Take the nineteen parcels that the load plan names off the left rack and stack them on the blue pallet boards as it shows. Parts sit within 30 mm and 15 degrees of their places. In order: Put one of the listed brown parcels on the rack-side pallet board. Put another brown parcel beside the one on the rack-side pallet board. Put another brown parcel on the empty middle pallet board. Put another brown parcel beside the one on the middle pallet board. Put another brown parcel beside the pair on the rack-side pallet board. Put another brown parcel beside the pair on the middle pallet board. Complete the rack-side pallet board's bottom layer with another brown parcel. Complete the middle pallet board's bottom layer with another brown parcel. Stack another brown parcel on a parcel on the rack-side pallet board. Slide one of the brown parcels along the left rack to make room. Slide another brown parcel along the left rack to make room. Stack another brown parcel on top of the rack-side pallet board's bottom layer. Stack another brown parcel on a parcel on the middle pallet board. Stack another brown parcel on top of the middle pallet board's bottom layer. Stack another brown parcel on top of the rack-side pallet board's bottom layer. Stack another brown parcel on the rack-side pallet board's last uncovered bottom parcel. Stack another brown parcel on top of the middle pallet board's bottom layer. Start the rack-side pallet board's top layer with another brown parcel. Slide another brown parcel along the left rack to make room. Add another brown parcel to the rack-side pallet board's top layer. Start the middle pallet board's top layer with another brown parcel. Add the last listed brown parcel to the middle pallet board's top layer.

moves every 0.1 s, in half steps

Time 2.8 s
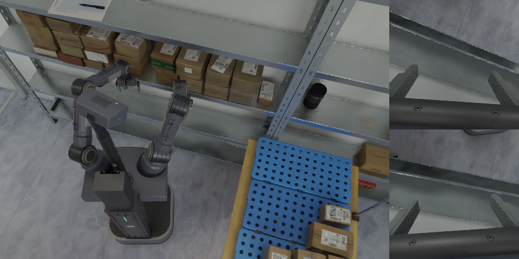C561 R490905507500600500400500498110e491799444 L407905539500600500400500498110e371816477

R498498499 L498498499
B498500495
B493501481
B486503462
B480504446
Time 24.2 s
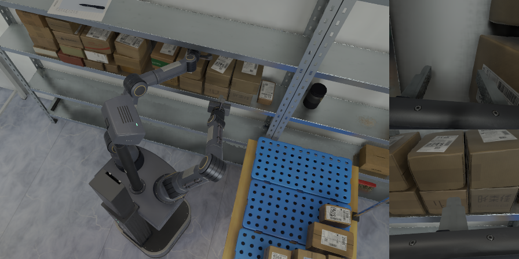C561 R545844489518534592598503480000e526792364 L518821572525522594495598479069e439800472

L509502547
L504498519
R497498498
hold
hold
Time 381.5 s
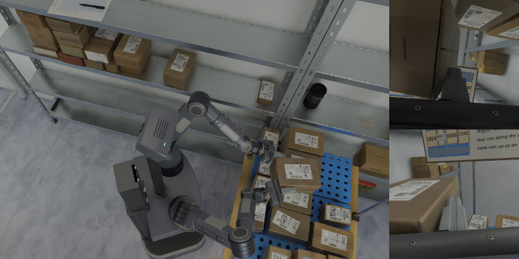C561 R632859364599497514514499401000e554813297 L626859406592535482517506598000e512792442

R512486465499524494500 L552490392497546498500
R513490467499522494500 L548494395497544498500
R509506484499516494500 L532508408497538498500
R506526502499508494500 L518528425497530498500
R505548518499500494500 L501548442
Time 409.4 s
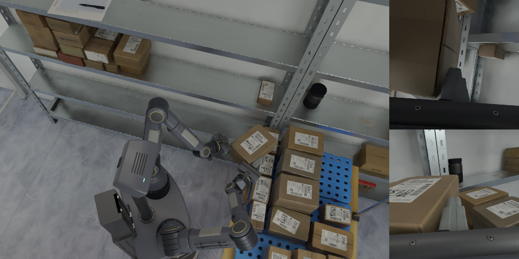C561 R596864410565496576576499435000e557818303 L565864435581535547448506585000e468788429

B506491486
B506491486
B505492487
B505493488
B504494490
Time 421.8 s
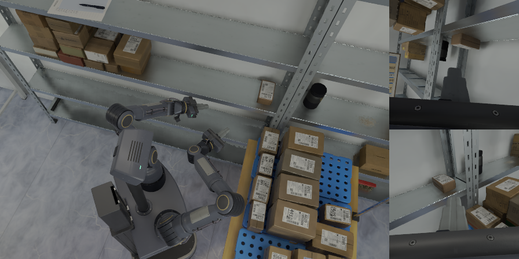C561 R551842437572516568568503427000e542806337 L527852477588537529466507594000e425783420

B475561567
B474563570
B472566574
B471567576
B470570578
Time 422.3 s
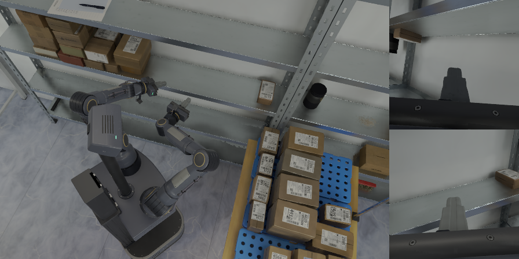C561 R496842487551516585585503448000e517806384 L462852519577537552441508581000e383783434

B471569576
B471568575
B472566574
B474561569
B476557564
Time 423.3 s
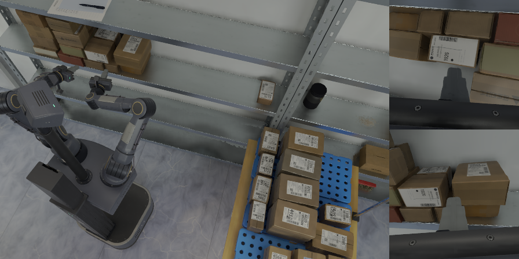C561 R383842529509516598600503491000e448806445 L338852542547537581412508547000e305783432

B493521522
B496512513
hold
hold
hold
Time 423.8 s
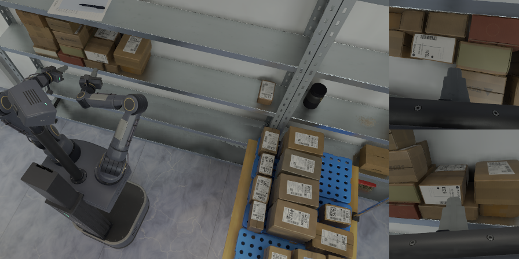C561 R372842530504516599600503495000e439806449 L326852542543537583410508543000e297783430

hold
hold
hold
hold
R505498496 L509494504496494488540
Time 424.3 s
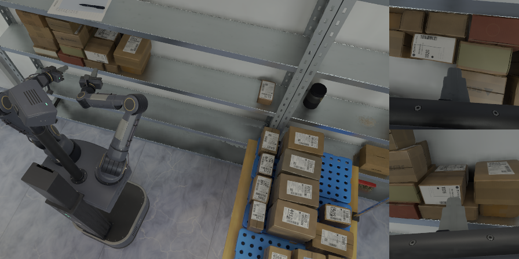C561 R372842530504516599600503495000e439806450 L326852542543537583410508543000e297783430

R511498495500498500500 L521490512493488475540
R519498494500496500500 L536486522488482460540
R525498493500494500500 L545482526485478448540
R527498492500494500500 L547480530484474443540
R527500492500494500500 L547478530482472442539
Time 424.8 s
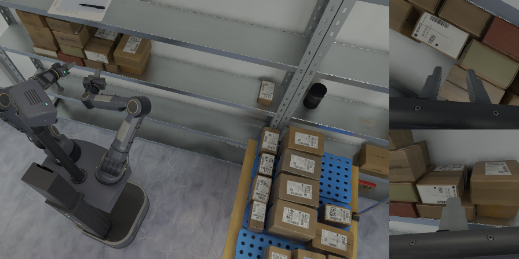C561 R376842529501516599600503499000e444806445 L335848548541531586414544525045e293784437

R526498491 L543480529482474444500
R523498491500496500500 L542482527486476447500
R523498491500494500500 L540482527487476448500
R522500493500494500500 L540482527486476447500
R523498491502494501500 L542480531482474444500e464526570
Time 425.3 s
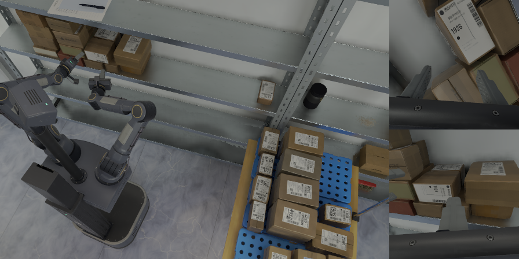C561 R383842528496516599600503503000e450804438 L346844556535525590442582500069e287787449

R523498491 L543482529482474444500e469530578
R527498492500496500500 L542484531482474444500
R525498493500494500500 L545486533484474443500
R520500492 L541488550486478454500
R511500495500498500500 L538494572492488473500
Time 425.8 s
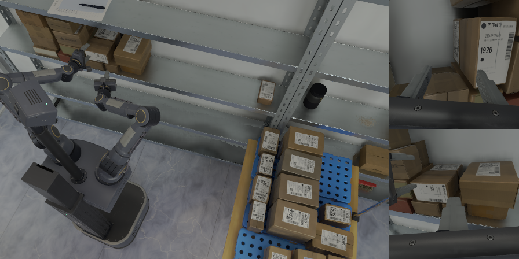C561 R388842526492516598600503507000e455804431 L356841564527524593484597480069e282795470

R505498496 L532498595496494488500
L528500604
L528500604e524556585
R499500497 L525500597
L521500580
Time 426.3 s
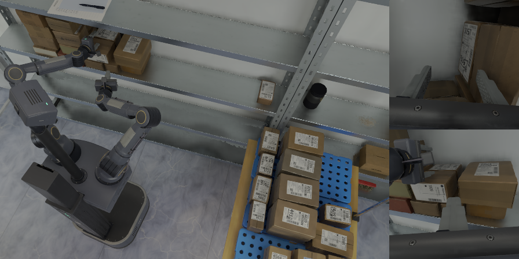C561 R389842526492516598600503508000e456804430 L365841589525525594494597476069e288809493

L513500555
L507500529
hold
hold
hold
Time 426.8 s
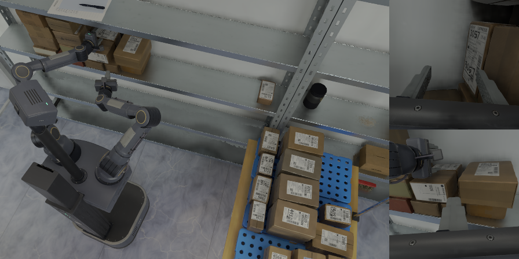C561 R389842526492516598600503508000e456804430 L367841600525525594493597476069e291813498

hold
hold
L498496496
hold
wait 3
L499504497
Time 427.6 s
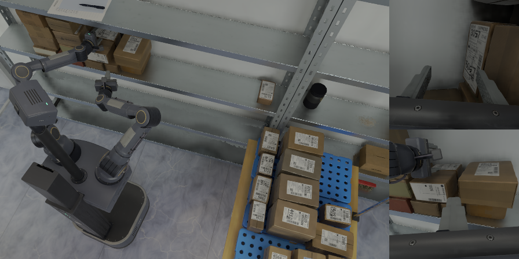C561 R389842526492516598600503508000e456804430 L367841600525524594493597476069e291812497

L499508497
L498510499
L501510498
L501510498
L499498497
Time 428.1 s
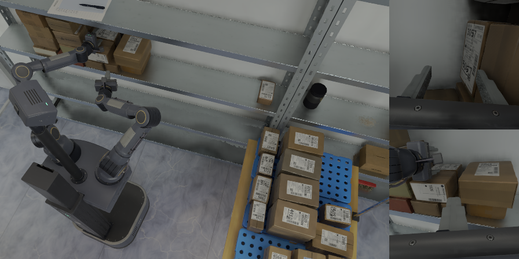C561 R389842526492516598600503508000e456804430 L367843600525524594494597477068e291813498

hold
hold
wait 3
L502502497
L502506494
L498508482
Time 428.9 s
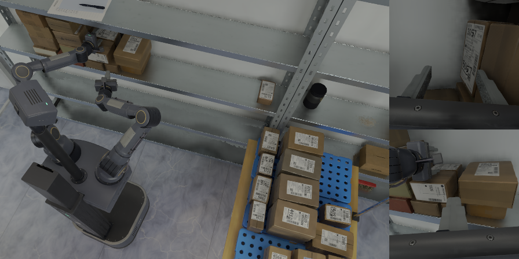C561 R389842526492516598600503508000e456804430 L367843600525524594494597477068e291813498

L494508469
L492506463
L492504466
L496492478
L498480489
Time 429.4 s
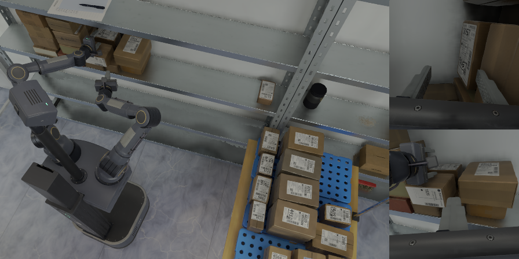C561 R389842526492516598600503508000e456804430 L365843593525524594494597477069e288810494

L501478496
hold
L499496497
hold
R501500498 L496498495502500501460
R502506504 L488500479501502513460
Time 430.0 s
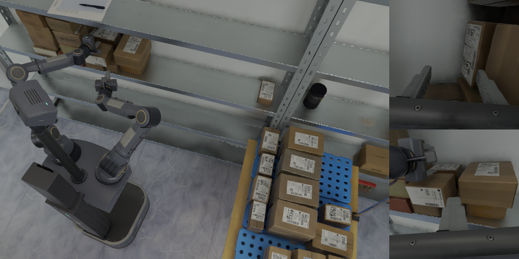C561 R389842526492516598600503508000e456804430 L365841592525524594493597477069e289808493

R505512513500502500500 L476500461500504529460
R507520525497504501500 L461498437502506547460
R508524530 L451500420503506560460e493446422
R511530534497504501500 L440502410501506569468e493444411
R511532537497504501500 L440504410500506570500e497450408
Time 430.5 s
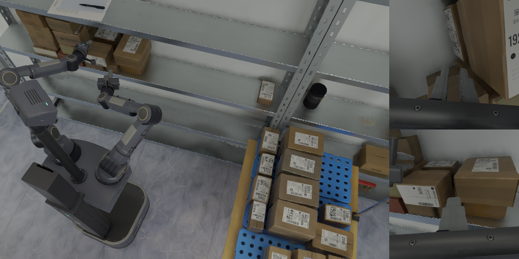C561 R391848533494518598600504505000e456808437 L355841577518532593453586479008e287796476

R506532538497504501500 L443510420500508570500
R499532540497504501500 L449520433500508570500
R482534548497506501500 L456542462502506572500
R467534555496506502500 L465562488501506569500
R457538560494508501500 L469576506501506569500
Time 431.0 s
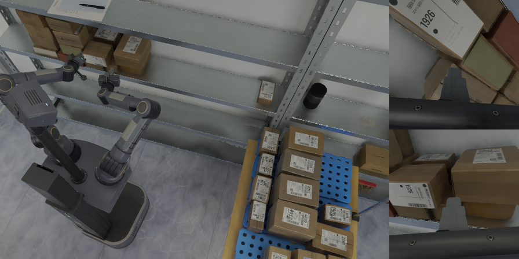C561 R388856545498520598600505501000e452817451 L342849564501537593410542485000e287791466

R458536558494508501500 L473574508502508567500
R462530544497506501500 L479560505500506556500
R475520529497504501500 L484542501502504540500
R488510514 L493520500501502523500
R498500503500500500500 L497506498
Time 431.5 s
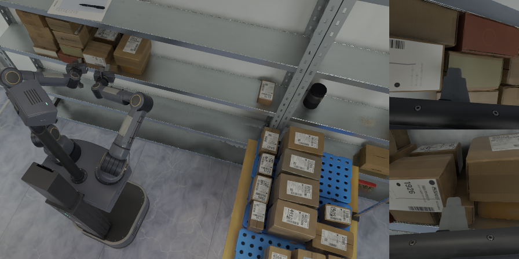C561 R381864556503524597600505495000e443824462 L337863566491534594401500490000e290796477

hold
hold
R504498512 L501500513
R506498526 L504500527e497514522
R510500538500502500500 L502500533
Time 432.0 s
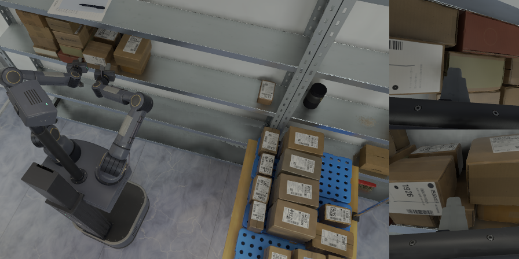C561 R381863559503524597600505496000e443824463 L337863569490534594401500490000e290797479

R511498541 L502498526
R510498538 L501496513
R505498532 L505496503
R494498520 L508498498
R483498508 L512498496
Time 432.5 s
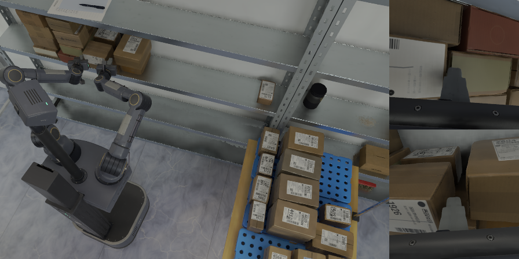C561 R382864569504524597600505495000e440827466 L338863573490534594401500490000e290799482

R480498501 L513498495
R481498499 L515496496
R482498498
R483498496
hold
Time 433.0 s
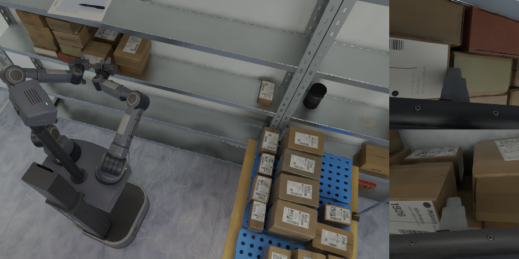C561 R381864569506524597600505493000e438828468 L339864573489534593401500488000e291799483

hold
R483498496 L516496494
R482496495
R482492495 L516492494
R481486492 L516486491
R482478480 L516478480
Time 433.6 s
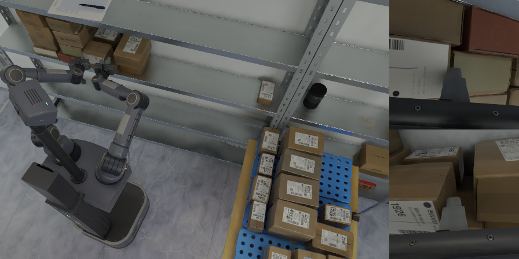C561 R380863570506524597600504493000e437827467 L339863573488534593401500488000e291799482

R483474464 L515474464
R483478440 L516478441
R482486420 L517486419
R480490406 L514488405501506498500
R476490408 L510490407
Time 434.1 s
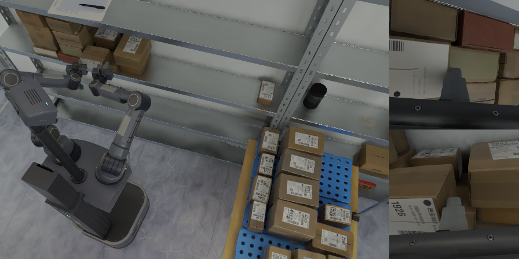C561 R380860555506524597600504493000e441821462 L339860558488534593401499488000e290793472

R472490420 L507490420
R471492439 L506492438
R475494466 L508494467
L513496485
hold
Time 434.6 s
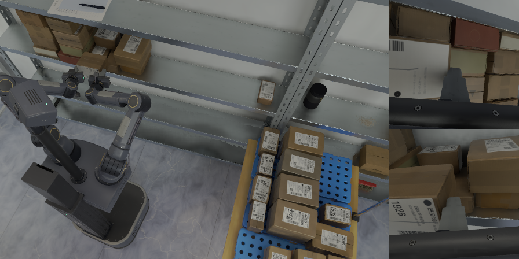C561 R378859543506524597600504492000e441817458 L337859546488534593401499488000e289790463

hold
hold
R478494493 L522494493
R473494494 L526494494
R472490491 L526490491
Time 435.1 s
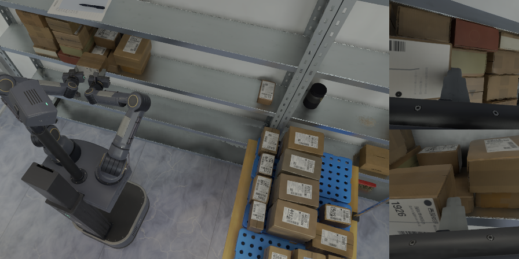C561 R377859543507524597600504492000e441817459 L337859546487534593401499487000e290790464

R472484488 L523484487
R472480484 L522480481
R472480484 L522480481
R473486486 L523484487
R474490492 L525490493
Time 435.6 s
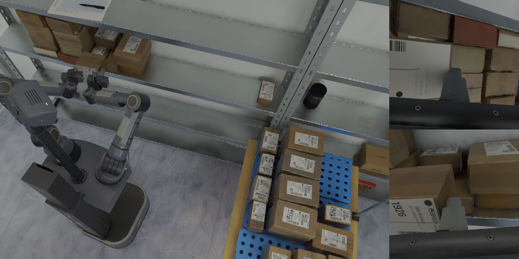C561 R377856541507525597600504491000e441815457 L336856544487534593401499487000e289789460

hold
hold
hold
hold
B497493500
B492482500
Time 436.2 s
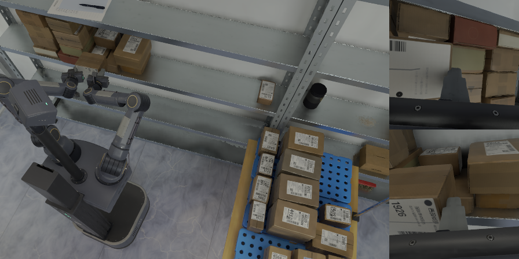C561 R377857541507525597600504491000e441815457 L337857544487534593401499487000e290789459

B487468500
B482456500
B479448500
B476441500
B475440500
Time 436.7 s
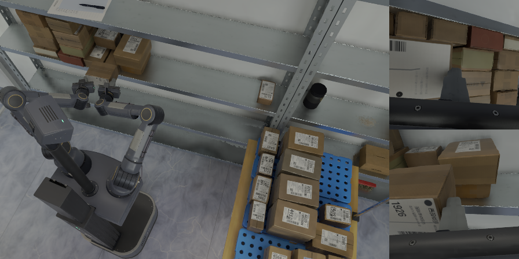C561 R397856521507525597600504491000e459815439 L357856524487534593401499487000e307789442

B476442499
B477445499
B481454500
B485465500
B491477500
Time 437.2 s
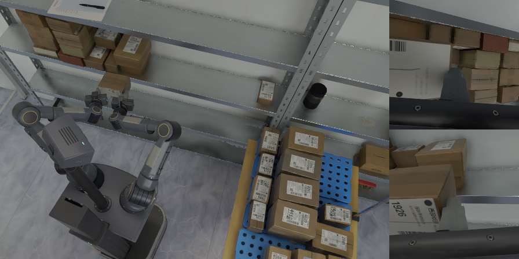C561 R416856503507524597600504491000e478815420 L376856506487534593401499487000e327789423

hold
hold
hold
hold
hold
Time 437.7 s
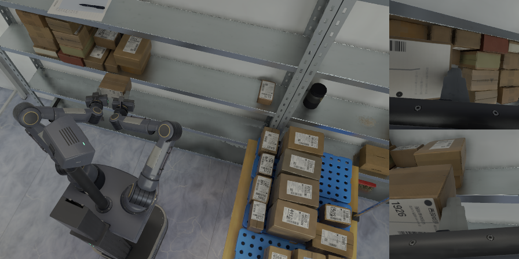C561 R416856503507525597600504491000e480815418 L376856505487534593401499487000e329789421

hold
hold
hold
hold
B501500498
B503499495
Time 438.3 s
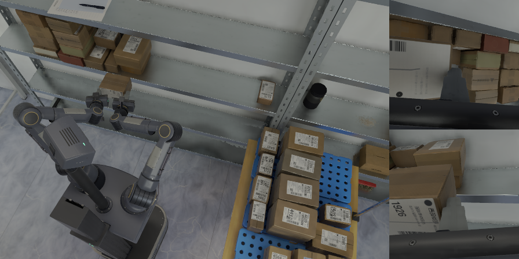C561 R417856502508525597600504491000e481815418 L377856505487534593401499487000e329789421

B505499493
B507498491
B508498489
B509497487
B509497486
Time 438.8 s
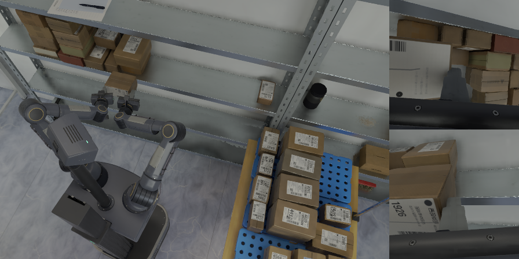C561 R424856505511525596599504488000e485815418 L384856509490534593400499490000e333789426

B510497485
B510497484
B510497485
B510497485
B510497486
